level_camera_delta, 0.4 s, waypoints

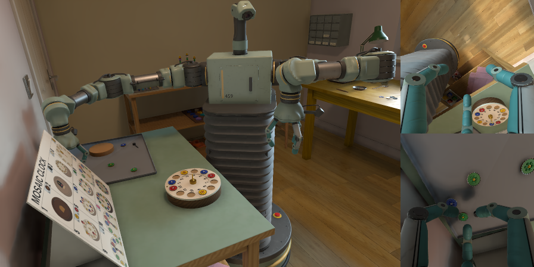R -530 518 957, 1 100 0, 87 -1 -49, 35, tips 0 -26 133, 22 13 133, -22 13 133. L 266 420 861, 0 100 0, 24 0 -97, 80, tips 0 48 147, 42 -24 147, -41 -24 146. Base. Camera 1368, -2 39 92, 100 6 0

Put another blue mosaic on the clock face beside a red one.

R461522504501513501501t500500500m500500500 L500500500500500500501t500500500i500500500m500501500 B500500500
